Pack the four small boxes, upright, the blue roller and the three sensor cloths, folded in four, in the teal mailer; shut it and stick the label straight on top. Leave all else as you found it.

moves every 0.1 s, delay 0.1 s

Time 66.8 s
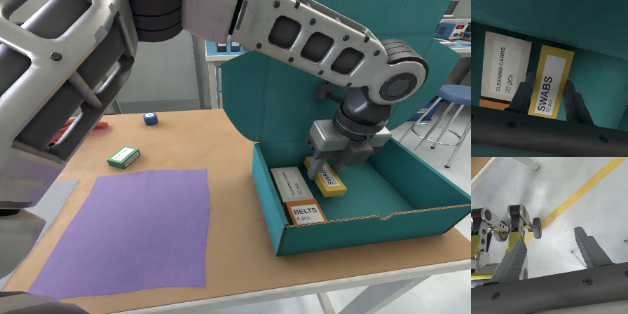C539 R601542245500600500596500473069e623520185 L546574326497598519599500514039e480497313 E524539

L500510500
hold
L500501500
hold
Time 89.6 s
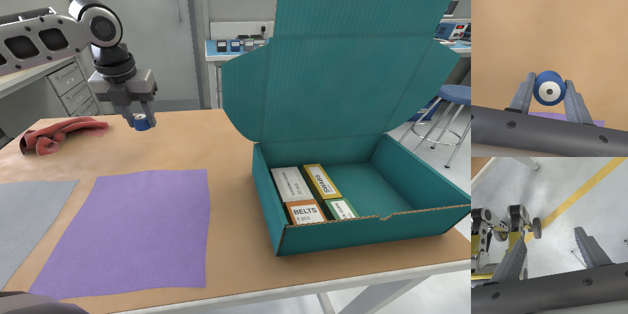C539 R601542246500600500596500473069e623520185 L445562358499598521600500503038e393521298 E524539

L515490458
L517491459
L520490461
L523490462e505486503
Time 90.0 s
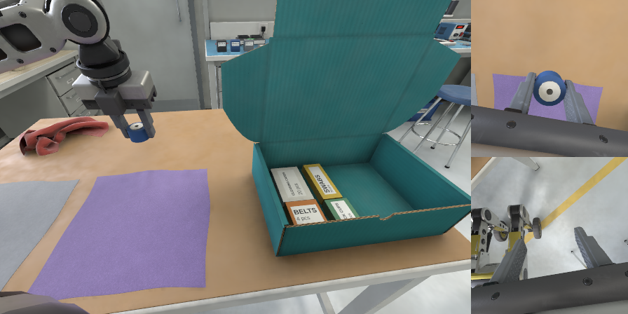C539 R601542246500600500596500473069e623520185 L452558339499598521600500503038e390523295 E524539

L525490463e508480505
L526490464
L529492469
L533494475499499499500
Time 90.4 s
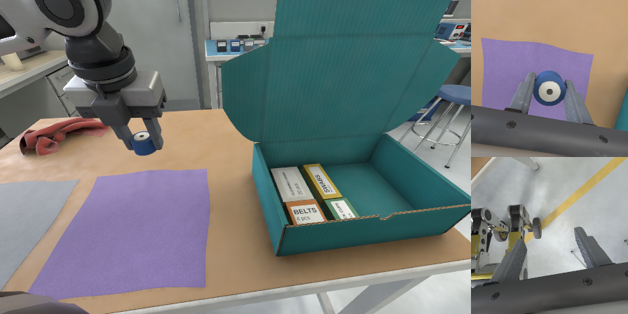C539 R601541246500600500596500473069e623520185 L462553323499598521600500503038e394515297 E524539

L539496483499498499500
L544498490e540464518
L546498494499498500500e544466517
L546498494e547471515
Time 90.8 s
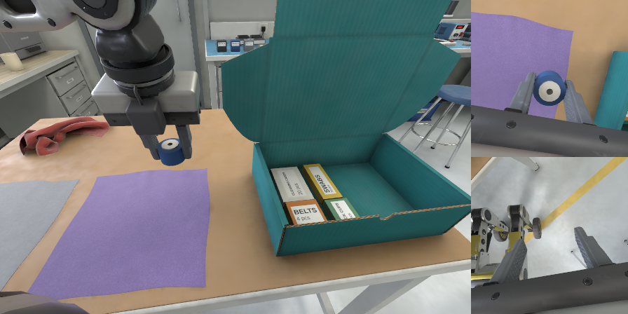C539 R601541246500600500596500473069e623520185 L476552316499598521600500505038e407501305 E524539

L546498494499498499500e547476513
L546499496e547481511
L546501501500498499500e547487509
L546503506500498499500e547492508
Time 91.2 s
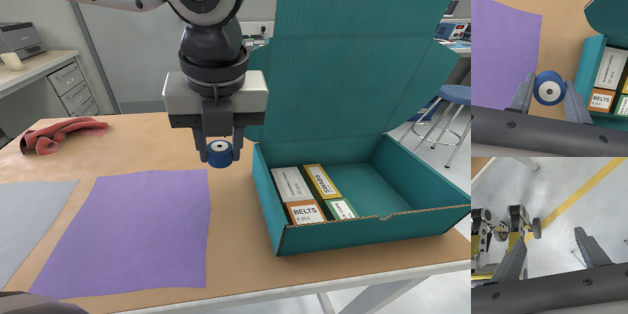C539 R601542246500600500596500473069e623520185 L498551313498598520600501508038e428490310 E524539

L546504509499498499500e546496507
L545504510500498499500
L545504509500498499500
L542506509
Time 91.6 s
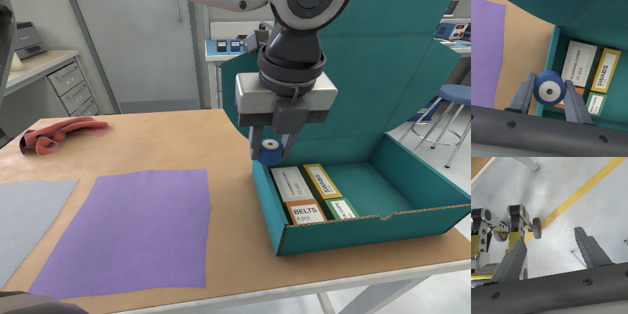C539 R601541246500600500596500473069e623520185 L517552317497598520599501512038e448488313 E524539

L529516512500499500500
L515525514
L507530512500500499500
L504531509e506512507
